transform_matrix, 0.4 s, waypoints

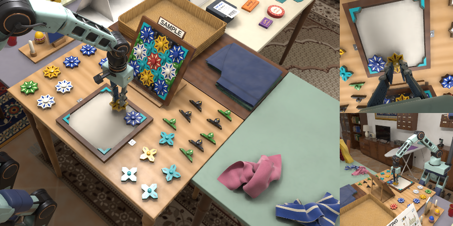R 549 -197 72, 1 0 -100, -11 99 0, 21. Base. Camera -37 -828 1142, 50 33 -80, 65 -75 9
matrix: -0.994 -0.107 0.005 0.549 -0.107 0.994 0.000 -0.197 -0.005 -0.001 -1.000 0.072; gripper: 0.021
base: 0.000 0.000 0.000

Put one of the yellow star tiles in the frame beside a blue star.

matrix: -0.995 -0.098 0.006 0.551 -0.098 0.995 0.000 -0.197 -0.006 -0.001 -1.000 0.056; gripper: 0.013
